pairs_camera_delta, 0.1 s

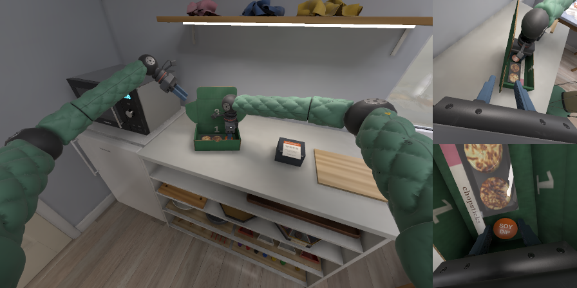R 69 -32 903, 0 78 62, -1 -62 78, 55. L -163 -245 819, 71 55 44, 0 62 -78, 40. Base. Head 0 38. Camera 559, 0 -78 -62

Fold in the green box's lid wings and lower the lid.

R: position x=+0 y=-9 z=-7 grip=+6 | L: position x=+0 y=+0 z=+0 rotation rx=+0.0 ry=-0.1 rz=+0.1 | head pan=-0.1 tilt=+0.2
